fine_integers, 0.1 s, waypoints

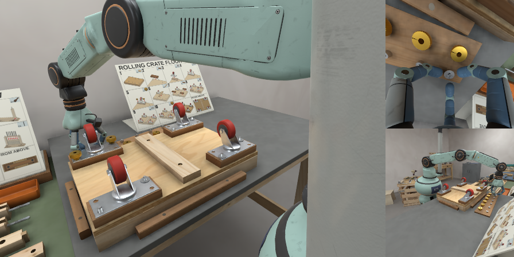R 649 212 24, 0 0 -100, 9 100 0, 31, tips 0 -24 133, 21 12 132, -20 12 132. Base. Camera -81 286 352, 76 -53 -39, -59 -81 -5
64890,21151,2375,1434,31367,48,3083,0,-2372,13270,2061,1167,13225,-1971,1155,13214,0,0,0

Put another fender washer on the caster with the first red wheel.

64943,21146,1899,1295,31359,-79,3083,0,-2398,13267,2068,1103,13229,-1962,1137,13210,10,31,0
